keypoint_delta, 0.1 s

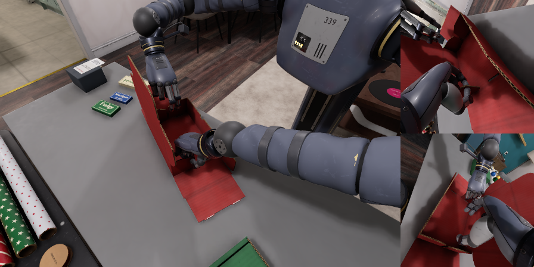R -112 399 489, -5 100 -7, 40 -5 -91, 59, tips 15 10 124, 24 84 125, 6 84 125, -10 40 66, -22 39 60. L -56 495 320, -31 94 -15, 52 4 -85, 0, tips 18 -38 106, 19 -52 108, 6 -45 63, -10 -41 57, -22 -41 51. Base. Camera 526, -4 75 66, 100 5 0

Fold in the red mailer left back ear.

R472485540511503492513495493t500500500i500500500m500500501r501500499l500501499 L497505497504501495499501503t502484491i504516489r499499499l501501501 B500500500
